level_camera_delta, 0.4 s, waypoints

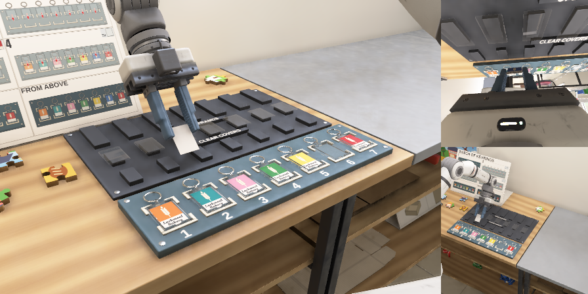R -57 265 552, 37 77 -52, 81 1 59, 34. Camera 317, 1 47 88, 100 -2 0

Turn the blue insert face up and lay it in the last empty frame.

R583483553540498531499
